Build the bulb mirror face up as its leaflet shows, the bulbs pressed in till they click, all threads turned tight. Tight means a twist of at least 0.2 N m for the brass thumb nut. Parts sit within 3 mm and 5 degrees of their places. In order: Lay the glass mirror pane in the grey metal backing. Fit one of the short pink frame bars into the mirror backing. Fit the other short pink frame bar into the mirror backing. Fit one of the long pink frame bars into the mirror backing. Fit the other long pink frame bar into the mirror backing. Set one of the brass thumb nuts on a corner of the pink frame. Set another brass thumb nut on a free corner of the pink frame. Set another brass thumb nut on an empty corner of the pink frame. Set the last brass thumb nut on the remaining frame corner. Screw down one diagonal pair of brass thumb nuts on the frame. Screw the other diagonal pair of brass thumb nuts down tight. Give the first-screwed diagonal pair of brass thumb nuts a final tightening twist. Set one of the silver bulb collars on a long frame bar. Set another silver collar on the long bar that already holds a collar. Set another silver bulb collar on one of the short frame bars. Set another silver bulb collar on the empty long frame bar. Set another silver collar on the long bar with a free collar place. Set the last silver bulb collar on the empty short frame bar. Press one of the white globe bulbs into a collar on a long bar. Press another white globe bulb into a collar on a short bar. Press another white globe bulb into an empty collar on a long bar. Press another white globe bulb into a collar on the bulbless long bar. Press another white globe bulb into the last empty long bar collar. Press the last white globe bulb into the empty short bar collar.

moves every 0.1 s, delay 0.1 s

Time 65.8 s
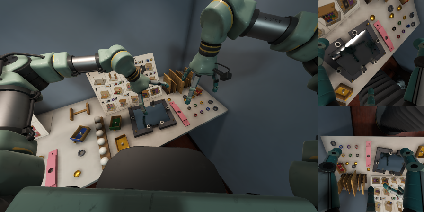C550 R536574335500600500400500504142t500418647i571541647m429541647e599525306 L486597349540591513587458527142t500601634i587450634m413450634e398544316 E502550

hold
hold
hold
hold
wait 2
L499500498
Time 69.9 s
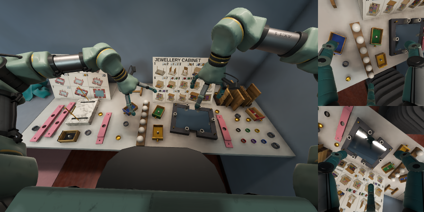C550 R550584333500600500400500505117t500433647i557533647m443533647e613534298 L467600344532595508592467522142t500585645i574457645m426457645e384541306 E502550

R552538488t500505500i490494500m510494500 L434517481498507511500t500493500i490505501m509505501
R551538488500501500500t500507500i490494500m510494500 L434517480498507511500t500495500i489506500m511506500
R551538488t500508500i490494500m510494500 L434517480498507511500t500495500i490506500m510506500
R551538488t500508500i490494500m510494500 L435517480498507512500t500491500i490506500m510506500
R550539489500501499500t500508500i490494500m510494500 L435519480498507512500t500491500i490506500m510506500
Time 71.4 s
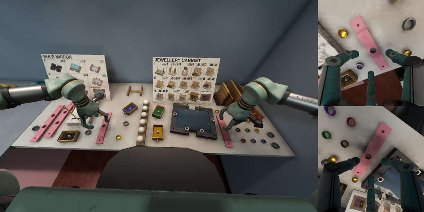C550 R591625324500600500400500508059t500461647i532519647m468519647e635554270 L413625329500600500600500502069t500546647i535480647m465480647e364546282 E502550

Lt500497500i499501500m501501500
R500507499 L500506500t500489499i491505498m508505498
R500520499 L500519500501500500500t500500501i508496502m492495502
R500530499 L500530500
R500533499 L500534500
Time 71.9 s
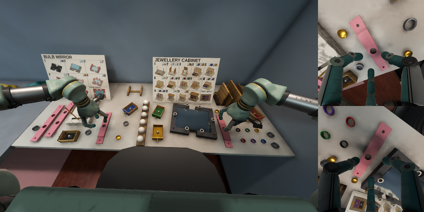C550 R591627324500600500400500508062t500461646i534520647m466520647e635555270 L413627330500600500600500502049t500536646i526485645m474485645e364547283 E502550

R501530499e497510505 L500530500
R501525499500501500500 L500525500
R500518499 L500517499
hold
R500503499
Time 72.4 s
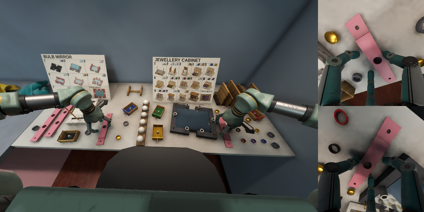C550 R591639324500600500400500508062t500461646i534520647m466520647e633559272 L413639330500600500600500502062t500540647i534481647m467480647e365552285 E502550

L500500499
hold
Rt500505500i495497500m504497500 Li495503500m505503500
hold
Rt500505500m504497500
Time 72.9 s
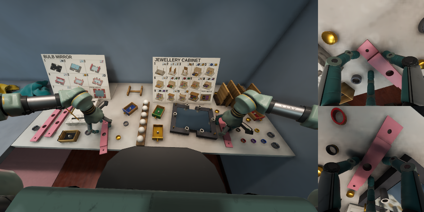C550 R591640324500600500400500509061t500462646i533519647m467519647e633560272 L413640330500600500600500502062t500540647i533481647m467481647e365553285 E502550

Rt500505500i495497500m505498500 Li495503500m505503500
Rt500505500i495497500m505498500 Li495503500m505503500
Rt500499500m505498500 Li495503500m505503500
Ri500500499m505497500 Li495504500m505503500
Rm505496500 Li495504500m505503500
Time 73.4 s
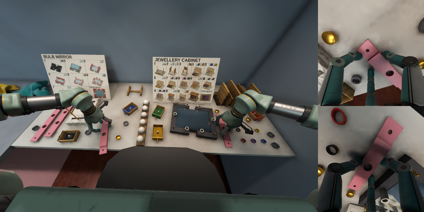C550 R591640324500600500400500509048t500467647i527516647m473516647e633560272 L413640330500600500600500502051t500540647i526484647m475485647e365553285 E502550

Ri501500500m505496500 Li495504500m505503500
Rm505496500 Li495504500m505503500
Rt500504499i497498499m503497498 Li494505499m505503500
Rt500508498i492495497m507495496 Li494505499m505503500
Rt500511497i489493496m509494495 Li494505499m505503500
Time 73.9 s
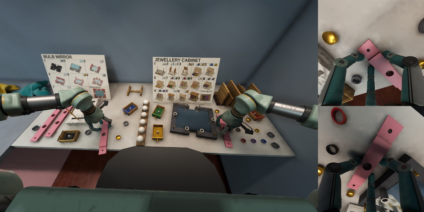C550 R591640324500600500400500509046t500465647i527516647m478514647e633560272 L413640330500600501600500502042t500540647i521487648m482489647e365553285 E502550

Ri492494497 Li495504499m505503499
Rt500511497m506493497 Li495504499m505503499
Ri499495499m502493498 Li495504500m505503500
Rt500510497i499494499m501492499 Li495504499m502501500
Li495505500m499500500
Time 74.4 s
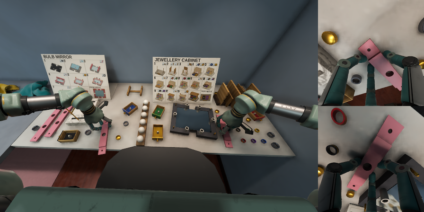C550 R591640324500600500400500509037t500466646i520514644m483513644e633560272 L413640330500600501600500502033t500541647i515489647m488493647e365553285 E502550

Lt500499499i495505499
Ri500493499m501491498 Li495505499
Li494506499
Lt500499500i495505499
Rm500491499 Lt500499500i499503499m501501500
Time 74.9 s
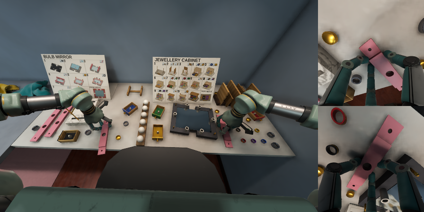C550 R591640324500600500400500509037t500466646i520513645m483512645e633560272 L413640330500600501600500502031t500543647i510492648m488493647e365553285 E502550

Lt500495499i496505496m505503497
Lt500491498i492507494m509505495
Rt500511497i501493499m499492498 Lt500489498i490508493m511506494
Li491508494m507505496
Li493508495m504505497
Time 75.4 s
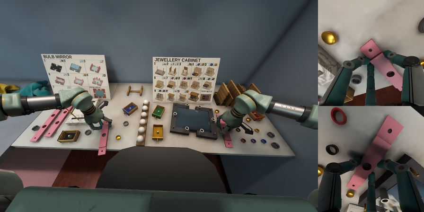C550 R591640324500600500400500509037t500465646i520513645m483512645e633560272 L413640330500600500600500502024t500542646i507493646m493495644e365553285 E502550

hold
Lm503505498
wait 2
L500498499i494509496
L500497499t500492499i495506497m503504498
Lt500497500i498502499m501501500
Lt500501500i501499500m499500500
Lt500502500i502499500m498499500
